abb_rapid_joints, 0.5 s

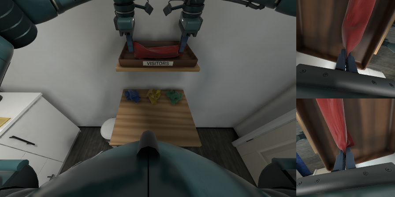R joints 119 22 -108 65 -69 90 -50, 581 -151 415, 14 -1 -99, 99 0 14, 5. L joints 113 12 -98 57 106 -94 -46, 583 79 416, 13 -1 -99, -99 0 -13, 4. Torso joints 431. Base. Head 0 48. Camera 109 0 597, 67 0 -74, 0 -100 0
T_ROB_R: MoveAbsJ [118.6,21.9,-107.8,64.6,-69.0,89.9,-50.1], vmax, fine, tool0;
T_ROB_R: g_MoveTo 4.7;
T_ROB_L: MoveAbsJ [113.3,12.3,-98.4,57.1,105.9,-93.7,-45.7], vmax, fine, tool0;
T_ROB_L: g_MoveTo 3.8;
Set_torso [430.7];
Set_base [0.0,0.0,0.0];
Set_head [0.1,48.0];

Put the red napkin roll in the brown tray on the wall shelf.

T_ROB_R: MoveAbsJ [118.3,24.0,-107.9,69.4,-68.0,90.3,-47.6], vmax, fine, tool0;
T_ROB_R: g_MoveTo 4.2;
T_ROB_L: MoveAbsJ [112.5,14.6,-98.1,62.3,107.0,-94.4,-42.6], vmax, fine, tool0;
T_ROB_L: g_MoveTo 2.0;
Set_base [-0.2,-0.2,0.0];
Set_head [0.2,47.9];
